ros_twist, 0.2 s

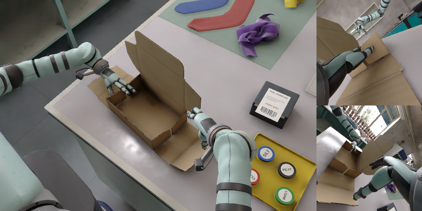R 492 -215 172, 12 28 -95, 37 88 31, 81, tips 13 -10 103, 17 90 104, 3 87 106. L 488 155 -1, -7 -54 -84, -18 83 -52, 40, tips 58 -74 73, 30 -124 77, 5 -129 85. Base. Camera 140 -480 924, 37 44 -82, 71 -70 -6

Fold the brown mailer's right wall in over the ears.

right_twist: {linear: {x: 0.000, y: 0.000, z: 0.000}, angular: {x: 0.00, y: 0.00, z: 0.00}}
right_gripper: {position: 0.081}
right_thumb: {thumb_x: 0.000, thumb_y: 0.000, thumb_z: 0.000}
right_index: {index_x: 0.000, index_y: 0.000, index_z: 0.000}
right_middle: {middle_x: 0.000, middle_y: 0.000, middle_z: 0.000}
left_twist: {linear: {x: 0.000, y: 0.000, z: 0.000}, angular: {x: 0.00, y: 0.00, z: 0.00}}
left_gripper: {position: 0.037}
left_thumb: {thumb_x: 0.000, thumb_y: 0.000, thumb_z: 0.000}
left_index: {index_x: 0.000, index_y: 0.000, index_z: 0.000}
left_middle: {middle_x: 0.000, middle_y: 0.000, middle_z: 0.000}
cmd_vel: {linear: {x: 0.000, y: 0.000}, angular: {z: 0.00}}
